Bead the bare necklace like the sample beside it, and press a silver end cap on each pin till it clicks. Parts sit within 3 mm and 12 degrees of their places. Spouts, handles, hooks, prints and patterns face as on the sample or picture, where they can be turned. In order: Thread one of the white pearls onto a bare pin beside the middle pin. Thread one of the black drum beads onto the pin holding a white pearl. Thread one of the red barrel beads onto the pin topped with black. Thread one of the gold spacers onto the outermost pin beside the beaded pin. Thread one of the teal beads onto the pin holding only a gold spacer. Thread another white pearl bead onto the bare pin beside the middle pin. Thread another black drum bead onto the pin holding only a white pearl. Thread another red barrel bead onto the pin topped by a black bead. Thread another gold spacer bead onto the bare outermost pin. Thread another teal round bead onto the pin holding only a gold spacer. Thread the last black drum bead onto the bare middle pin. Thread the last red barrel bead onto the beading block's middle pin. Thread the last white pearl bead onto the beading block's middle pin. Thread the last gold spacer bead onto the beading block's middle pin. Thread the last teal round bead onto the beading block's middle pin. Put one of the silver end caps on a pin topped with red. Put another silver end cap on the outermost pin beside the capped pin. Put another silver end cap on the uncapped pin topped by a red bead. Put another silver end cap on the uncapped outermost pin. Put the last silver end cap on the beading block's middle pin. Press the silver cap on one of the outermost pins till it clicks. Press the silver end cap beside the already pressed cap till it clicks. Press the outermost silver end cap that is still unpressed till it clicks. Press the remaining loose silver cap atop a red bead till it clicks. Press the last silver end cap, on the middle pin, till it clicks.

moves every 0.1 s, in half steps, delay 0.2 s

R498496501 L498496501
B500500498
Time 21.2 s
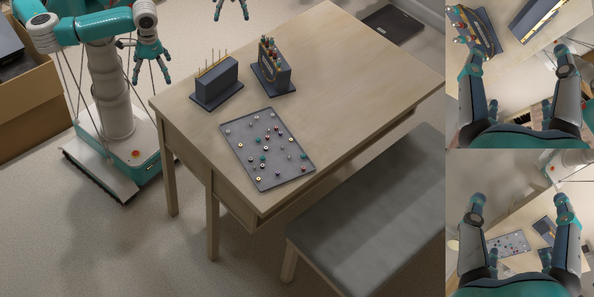C552 R446806563500600500565500576126t500427623i572500623m500572623r428500623e374765556 L508806639500600500435500424126t500573623i573500623m500427623r427500623e503762710

B500500492
B500500483
B500500474
B500499466
R496498502 L497498499 B500498460
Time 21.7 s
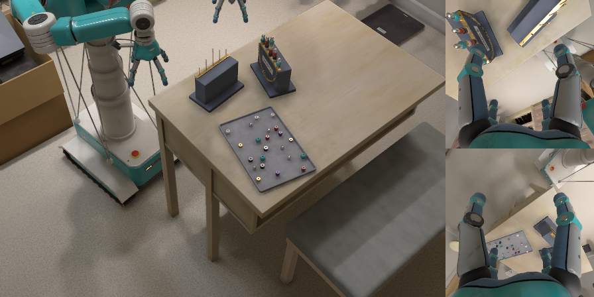C552 R442806561500600500568500574126t500427623i572500623m500572623r428500623e371765557 L507806635500600500432500426126t500573623i573500623m500427623r427500623e503762708

B500496453
B500495447
R499498498 B500493441
B500490437
R497498499 L499498498 B500488432
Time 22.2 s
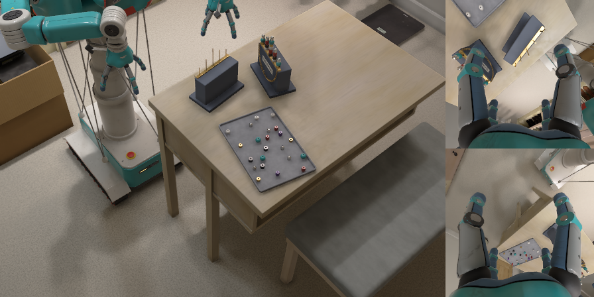C552 R422806553500600500579500561126t500427623i572500623m500572623r428500623e353765560 L498806615500600500421500439126t500573623i573500623m500427623r427500623e507762688

B500486429
B500483426
B501480422
L498498501 B502477420
R497498499 B503475420
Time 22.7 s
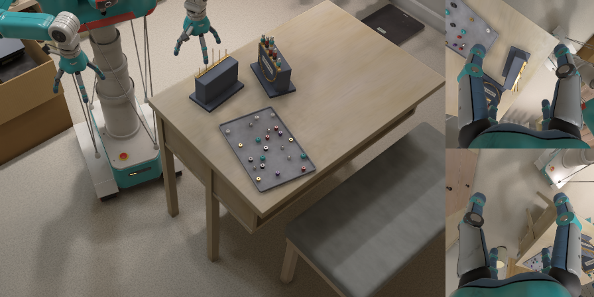C552 R388806547500600500593500538126t500427623i572500623m500572623r428500623e324765572 L478806586500600500407500462126t500573623i573500623m500427623r427500623e507762655

B504471423
B504469424
B505466431
B505463434
B505460440
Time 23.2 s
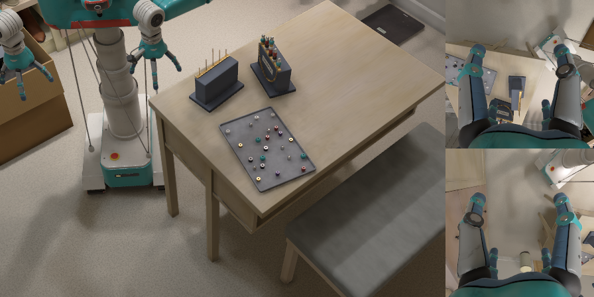C552 R348806551500600500600500507126t500427623i572500623m500572623r428500623e295765595 L446806559500600500400500493126t500573623i573500623m500427623r427500623e495762616

B504457451
B503454457
B503452461
R499498498 B503449467
B502447474
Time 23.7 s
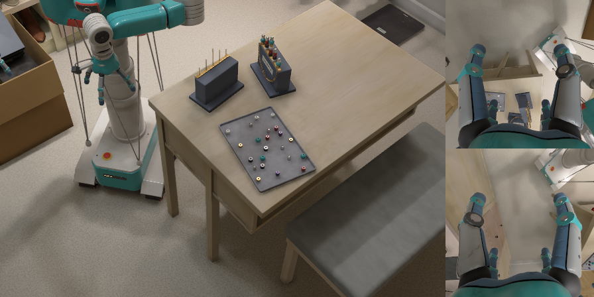C552 R316806562500600500598500479126t500427623i572500623m500572623r428500623e277765620 L412806544500600500402500521126t500573623i573500623m500427623r427500623e474762584

B501445481
B501444486
L503494505 B500443488
B500441499
R504498500 L504498500 B499440504
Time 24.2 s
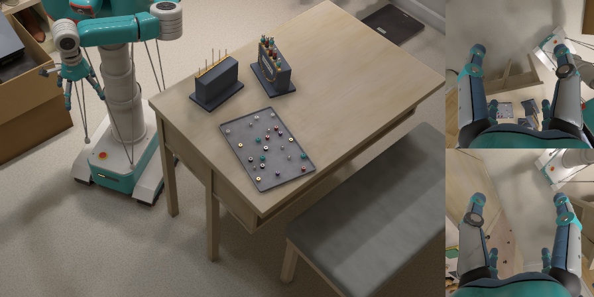C552 R299806571500600500593500464126t500427623i572500623m500572623r428500623e269765636 L392806538500600500407500536126t500573623i573500623m500427623r427500623e457762567

hold
hold
hold
hold
hold
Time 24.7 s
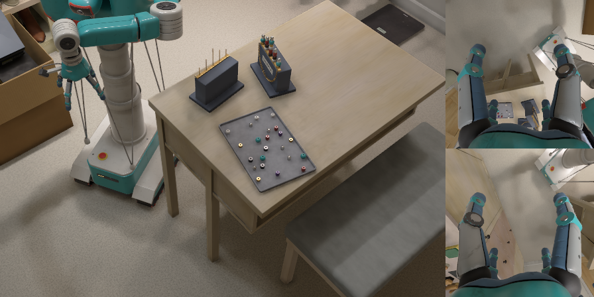C552 R301806569500600500594500466126t500427623i572500623m500572623r428500623e270765634 L394806538500600500406500534126t500573623i573500623m500427623r427500623e459762568

hold
hold
hold
hold
hold
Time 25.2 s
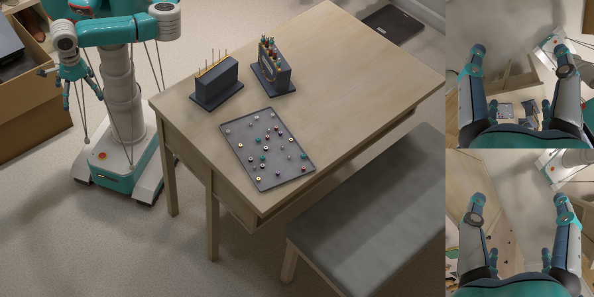C552 R300806570500600500594500465126t500427623i572500623m500572623r428500623e269765635 L393806538500600500406500535126t500573623i573500623m500427623r427500623e458762567

B501500501
B504500503
B509500503
B512501504
B518500522
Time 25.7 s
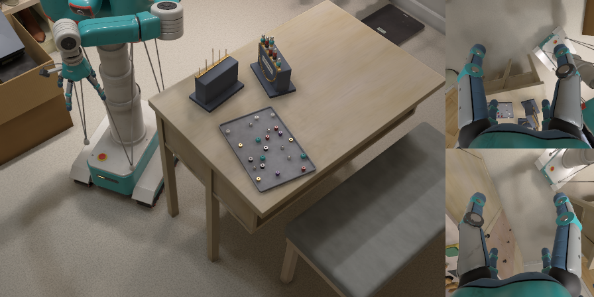C552 R299805568500600500593500464126t500427623i572500623m500572623r428500623e268765633 L392806536500600500407500536126t500573623i573500623m500427623r427500623e457762564

L507496501 B523501530
B527502535
B533503536
R499498498 B538505536
B543506537
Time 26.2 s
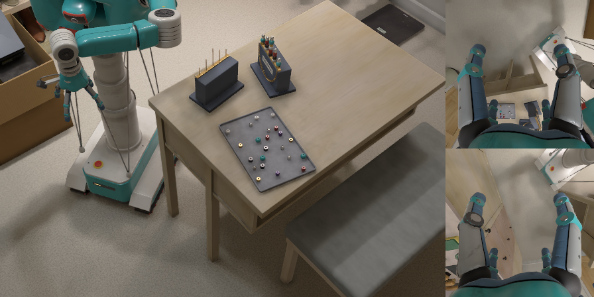C552 R301805553500600500595500470126t500427623i572500623m500572623r428500623e267765618 L396806526500600500405500530126t500573623i573500623m500427623r427500623e459762559

B547507535
B552509529
B555509527
B558510524
B561511523
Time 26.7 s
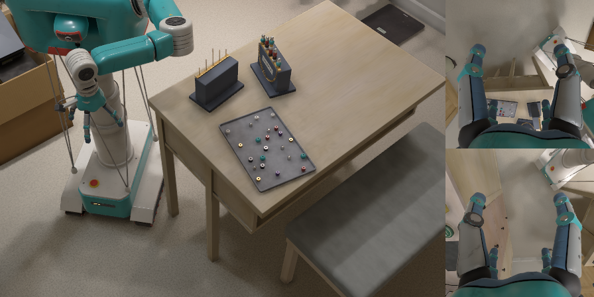C552 R316806512500600500599500489126t500427623i572500623m500572623r428500623e270765567 L413806503500600500401500511126t500573623i573500623m500427623r427500623e470762547

B564512524
B567512526
B570513528
B572514530
R501498502 L501498502 B574515531
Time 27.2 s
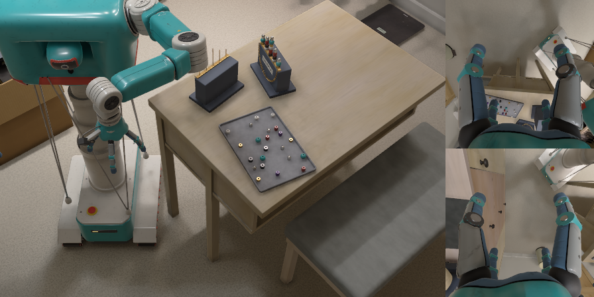C552 R332805473500600500600500504126t500427623i572500623m500572623r428500623e277765526 L430806480500600500400500496126t500573623i573500623m500427623r427500623e478762534

B575515532
B576516532
B576517533
B576518533
B577519533
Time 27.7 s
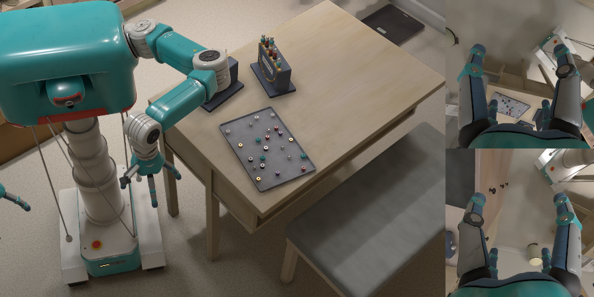C552 R362806427500600500597500524126t500427623i572500623m500572623r428500623e298765469 L457806453500600500403500476126t500573623i573500623m500427623r427500623e493762516

B575520532
B575521532
B573522530
R501496502 B572523530
L501498502 B570524529
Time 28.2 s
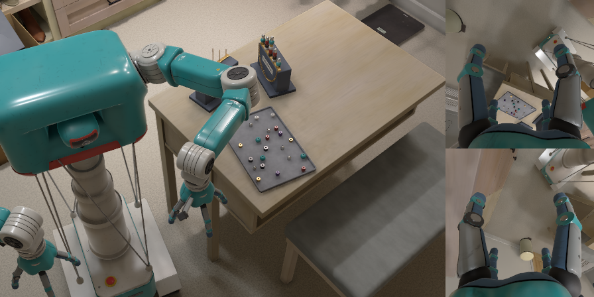C552 R406806384500600500589500545126t500427623i572500623m500572623r428500623e338765405 L493806430500600500411500455126t500573623i573500623m500427623r427500623e516762498

B568524527
R501498502 B565525526
B562526524
B559527521
B556528519
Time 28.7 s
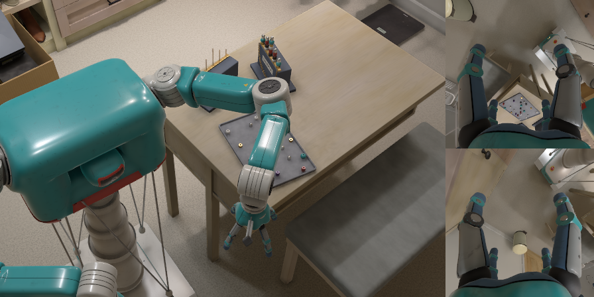C552 R449806356500600500579500561126t500427623i572500623m500572623r428500623e378765364 L525807417500600500421500439126t500573623i573500623m500427623r427500623e535762489

B553529517
B548530514
B544530510
B541531507
B538532504
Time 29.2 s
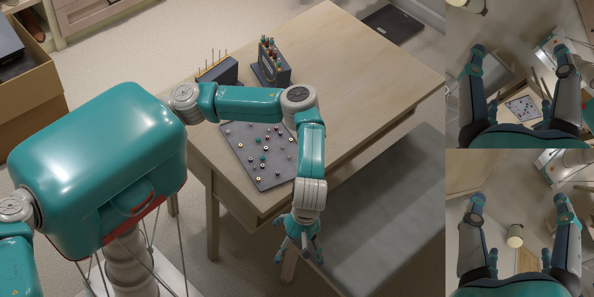C552 R483806341500600501571500571126t500427623i572500623m500572623r428500623e407765342 L550807412500600500429500429126t500573623i573500623m500427623r427500623e549762484

R496496502 L498496501 B534532502
B530533499
B526534495
B522534492
B517535488
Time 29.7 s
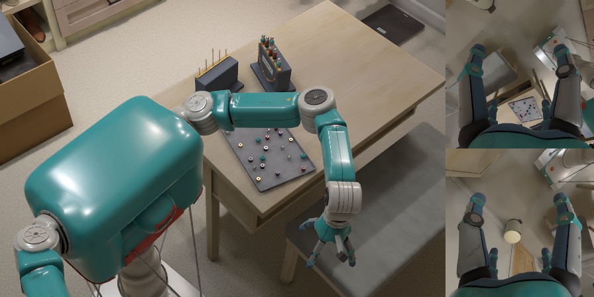C552 R506806334500600500564500577126t500427623i572500623m500572623r428500623e432765327 L567806411500600500436500423126t500573623i573500623m500427623r427500623e560762482

B514535485
L496496502
hold
hold
hold
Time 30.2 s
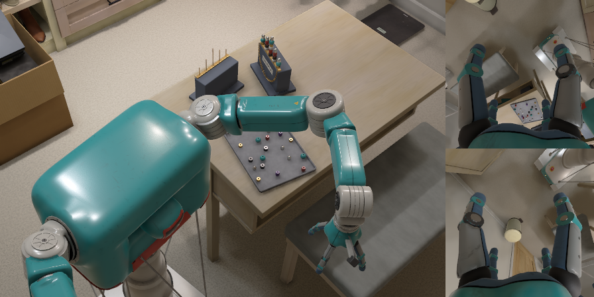C552 R508806330500600500565500576126t500427623i572500623m500572623r428500623e438765323 L570807405500600500435500424126t500573623i573500623m500427623r427500623e564762479

hold
L499498503
hold
hold
hold
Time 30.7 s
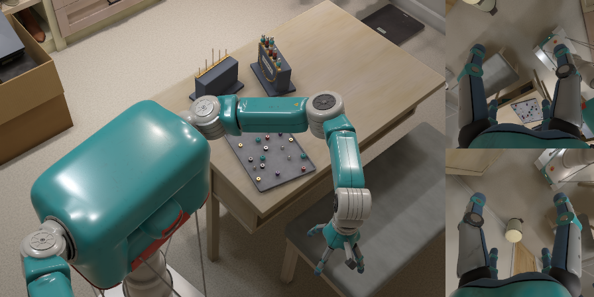C552 R508806330500600500565500576126t500427623i572500623m500572623r428500623e437765323 L570806406500600500435500424126t500573623i573500623m500427623r427500623e564762478

hold
B500500500
B500500504
B503500509
B505501515
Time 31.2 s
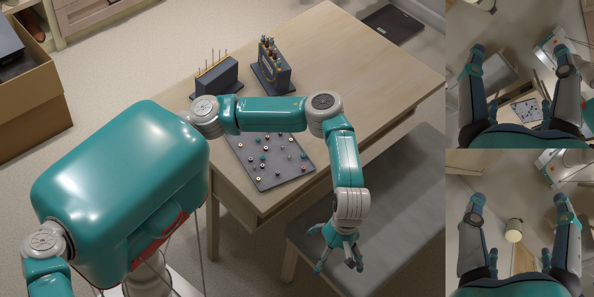C552 R510806332500600500563500578126t500427623i572500623m500572623r428500623e438765323 L570806410500600500437500422126t500573623i573500623m500427623r427500623e563762481

B503501532
R500496504 L501496506 B502502547
R498492510 B502503557
R500496504 B501506562
B500507568
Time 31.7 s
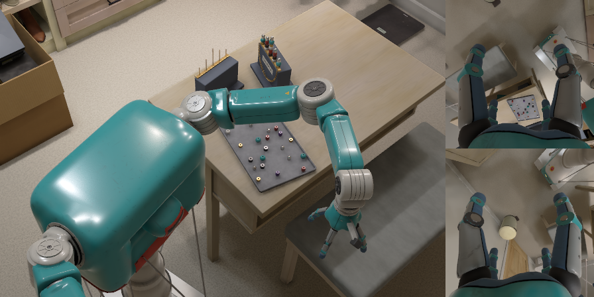C552 R521805339500600500555500583126t500427623i572500623m500572623r428500623e448765322 L573806422500600500445500417126t500573623i573500623m500427623r427500623e560762489

L500500500 B501509576
R500496504 L498496505 B501512577
B502515574
R499498498 B502518577
B503520575
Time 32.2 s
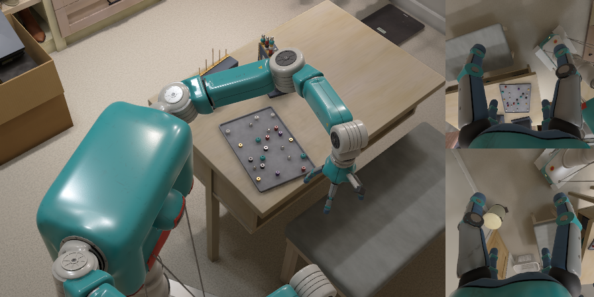C552 R548806365500600500529500596126t500427623i572500623m500572623r428500623e486765329 L573806459500600500471500404126t500573623i573500623m500427623r427500623e540762523

L501500502 B503523568
B503526562
B503529552
B502531545
B502533538
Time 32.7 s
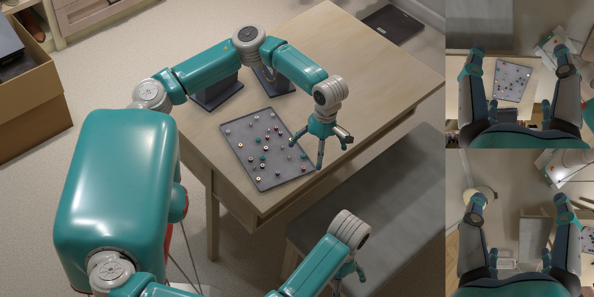C552 R566805393500600500503500600126t500427623i572500623m500572623r428500623e513765341 L567806491500600500497500400126t500573623i573500623m500427623r427500623e520762542

L499498498 B501535530
R497498499 B501537518
L500498496 B500538509
hold
R495494498
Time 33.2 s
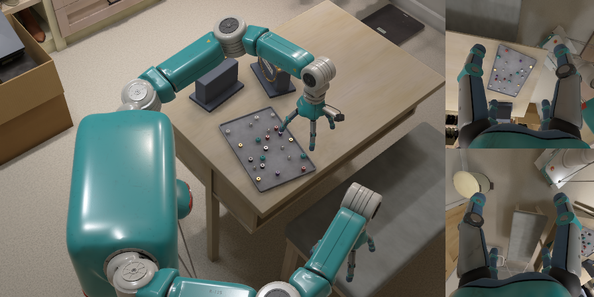C552 R574806408500600500490500600126t500427623i572500623m500572623r428500623e528765351 L561807506500600500510500401126t500573623i573500623m500427623r427500623e506762551

hold
hold
hold
hold
hold
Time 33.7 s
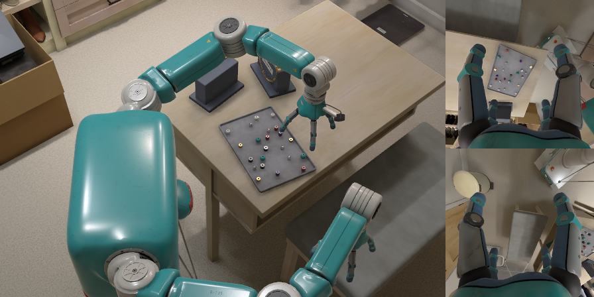C552 R574806408500600500490500600126t500427623i572500623m500572623r428500623e529765351 L562807505500600500510500400126t500573623i573500623m500427623r427500623e507762551

hold
L496496506500484500500t500493500i493500500m500507500r507500500 B500500500
L492494515500468500500t500488500i488500500m500512500r512500500
L487498524500460500500t500489500i489500500m500511500r511500500
R497496504 L480504533500460500500t500491500i489500500m500511500r511500500
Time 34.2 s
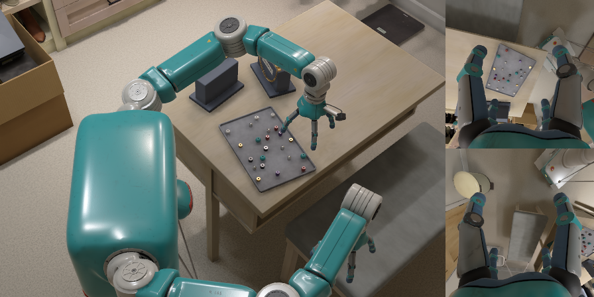C552 R574805407500600500491500600126t500427623i572500623m500572623r428500623e529765351 L562806505500600500516500401123t500568624i568500624m500432624r432500624e507762551

L476508542500460500500t500494500i489500500m500511500r511500500
L478514543500460500500t500495500i489500500m500511500r511500500
R499498498 L481518544500460500500t500495500i489500500m500511500r511500500
L481518544500462500500t500494500i489500500m500511500r511500500
L478516543500462500500t500492500i489500500m500511500r511500500
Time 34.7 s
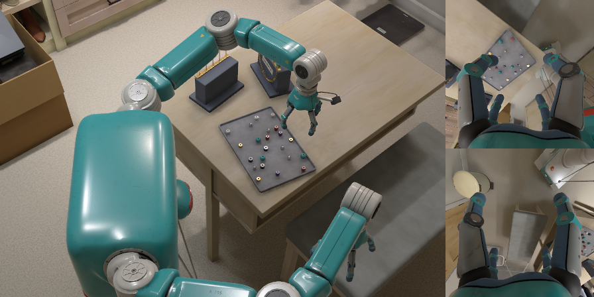C552 R574806408500600500491500600126t500427623i572500623m500572623r428500623e529765352 L557809516500600500552500415093t500555624i551500624m500449624r449500623e501762559

R496496497 L477518541500462500500t500492500i488500500m500512500r512500500
L482520542500460500500t500491500i488500500m500512500r512500500
L482522542500460500500t500492500i488500500m500512500r512500500
L480522542500460500500t500489499i487500499m500513499r513500499
L478522543500462500500t500488500i488500500m500512500r512500500
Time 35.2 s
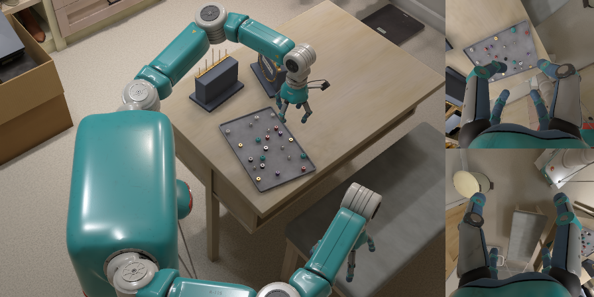C552 R574806408500600500490500600126t500427623i572500623m500572623r428500623e529765351 L551816529500600500582500442061t500542624i532500624m500468624r468500624e491764569

L480522542500462500500t500488500i494500500m500506500r506500500
L479522541500460500500t500488500i495500500m500505500r505500500
L481524540500460500500t500497499i494500498m500506498r506500498
L479524541500462500500t500489495i481500491m500519491r519500491
L481524540500462500500t500497499i497500499m500503499r503500499e472500515
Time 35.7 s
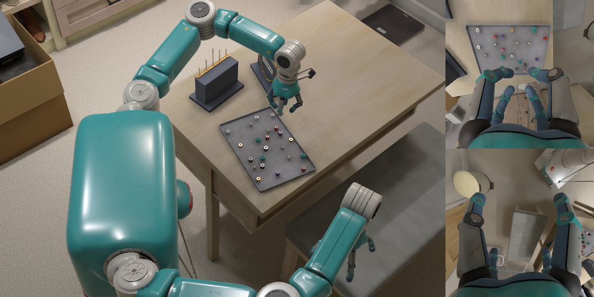C552 R573806408500600500490500600126t500427623i572500623m500572623r428500623e529765351 L547822539500600500596500472034t500526623i521500623m500479623r478500623e484766574

L481526540500460500500t500488496i488500494m500512494r512500494
L481526540500460500500t500502502i509500504m500491504r491500504
L481528540500462500500t500500501i501500501m500499501r499500501
L481528540500462500500t500504503i510500504m500490504r490500504
L482530537500460500500
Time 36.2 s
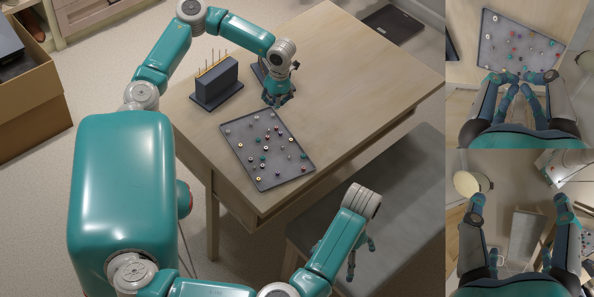C552 R573805408500600500490500600126t500427623i572500623m500572623r428500623e529765351 L542830551500600500599500512020t500519622i514500621m500486621r486500621e475767579

L482530537500460500500
L482530537500460500500
L482532537500460500500
L483534534500462500500
L485536534500462500500
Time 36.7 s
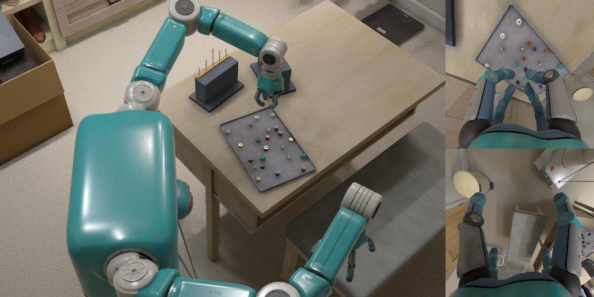C552 R573805408500600500490500600126t500427623i572500623m500572623r428500623e529765351 L538838560500600500590500544027t500521623i520500623m500480623r480500623e470769582

L485536534500460500500
L486536531500460500500
L487538528500460500500
L488540526500462500500
L489542523500462500500
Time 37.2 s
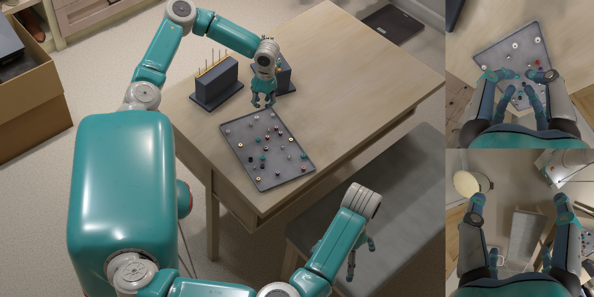C552 R573805408500600500490500600126t500427623i572500623m500572623r428500623e529765351 L534849569500600500568500574028t500521623i520500623m500480623r480500623e467772583

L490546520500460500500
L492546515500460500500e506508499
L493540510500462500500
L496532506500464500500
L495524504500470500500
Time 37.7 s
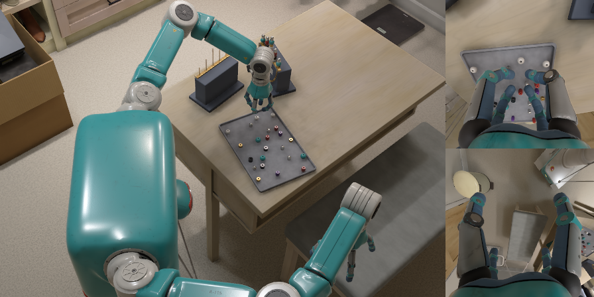C552 R573805408500600500490500600126t500427623i572500623m500572623r428500623e529765351 L531861575500600500537500593028t500521623i520500623m500480623r480500623e467775584

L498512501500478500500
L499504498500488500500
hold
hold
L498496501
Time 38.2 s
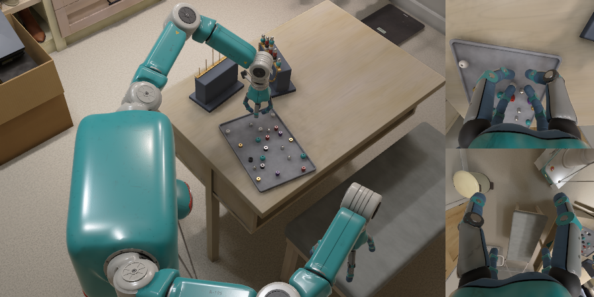C552 R573805408500600500490500600126t500427623i572500623m500572623r428500623e529765351 L531866575500600499517501599028t500521623i520500623m500480623r480500623e468777584

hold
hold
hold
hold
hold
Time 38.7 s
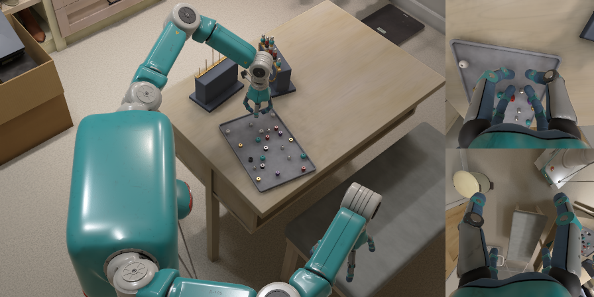C552 R573805408500600500490500600126t500427623i572500623m500572623r428500623e529765351 L531866575500600499517501599028t500521623i520500623m500480623r480500623e468777584

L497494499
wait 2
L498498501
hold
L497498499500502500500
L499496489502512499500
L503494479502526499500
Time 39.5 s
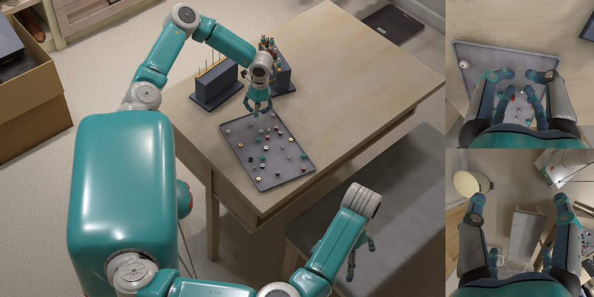C552 R573805408500600500490500600126t500427623i572500623m500572623r428500623e529765351 L531866575500600499517501599028t500521623i520500623m500480623r480500623e468777584

L508494465500532500500
L511496457500532500500
L513498452500532500500
L512502455500530500500
L508504470500524500500
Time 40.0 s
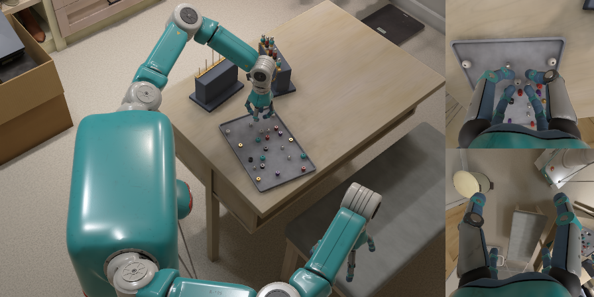C552 R573805408500600500490500600126t500427623i572500623m500572623r428500623e529765351 L533865569500600500538500593028t500521623i520500623m500480623r480500623e470777583

L503504483500518500500
L499500494500510500500
hold
L500498500
hold
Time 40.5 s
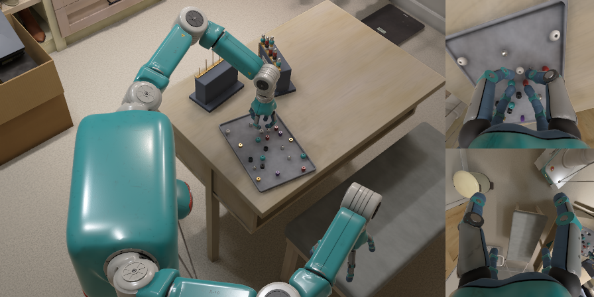C552 R573805408500600500490500600126t500427623i572500623m500572623r428500623e529765351 L535867562500600500555500583028t500521623i520500623m500480623r480500623e474779582

hold
hold
L497518499t500498499i498500499m500502499r502500499
L499538498t500494498i493500498m500507498r507500498
L499540498t500499500i499500500m500501500r501500500
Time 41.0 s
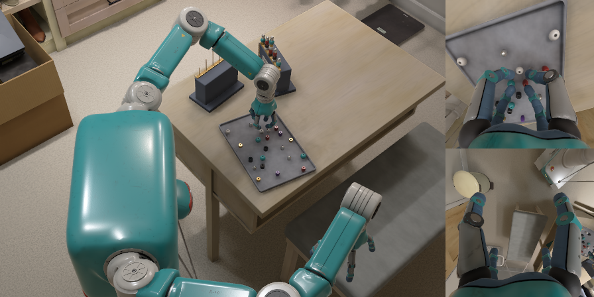C552 R573805408500600500490500600126t500427623i572500623m500572623r428500623e529765351 L535867562500600500555500583028t500521623i520500623m500480623r480500623e474779582

L500530500t500497499i496500498m500504498r504500498
L497520499t500501501i501500501m500499501r499500501
L497512499t500497499i495500499m500505499r505500499
L498506501t500501501i502500502m500498502r498500502
hold
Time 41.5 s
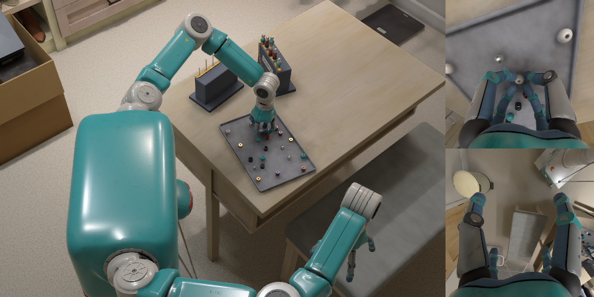C552 R573805408500600500490500600126t500427623i572500623m500572623r428500623e529765351 L535876561499600500555500583020t500517622i516500621m500484621r484500621e477784581

hold
hold
hold
L499498498t500495500i495500500m500505500r505500500
hold
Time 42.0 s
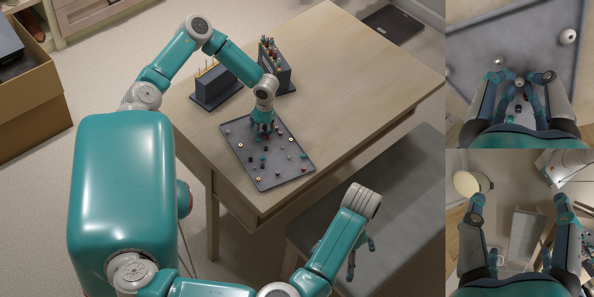C552 R573805408500600500490500600126t500427623i572500623m500572623r428500623e529765351 L535877561500600500555500583022t500518623i517500623m500483623r483500623e477784581

L497498499t500495500i495500500m500505500r505500500
Lt500495500i494500500m500506500r506500500
Lt500499500i498500499m500502499r502500499
Lt500496498i493500496m500507496r507500496
Lt500493495i488500493m500512493r512500493
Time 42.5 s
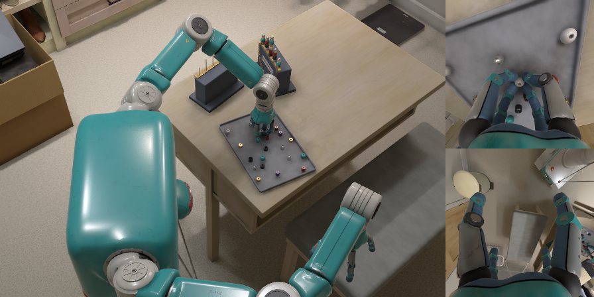C552 R573805408500600500490500600126t500427623i572500623m500572623r428500623e529765351 L535877561500600500555500583013t500513624i513500624m500487624r487500624e477784581

Lt500491494i486500492m500514492r514500492
Li487500493m500513493r513500493
Lt500492496
L500482500
L498464501
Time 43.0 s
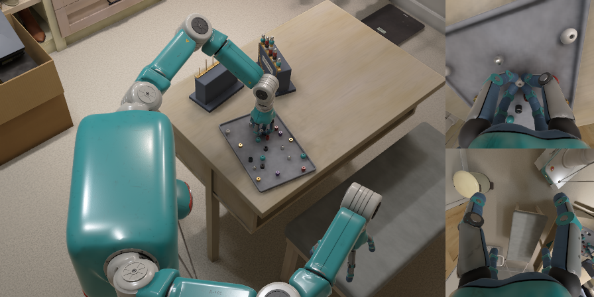C552 R573805408500600500490500600126t500427623i572500623m500572623r428500623e529765351 L535877561500600500555500583011t500512622i512500623m500488623r488500623e477784581

L498442505499492498500
L495426513499486498500
L492416535500482500500
L486412555500482500500e456454510
L480416571500482500500
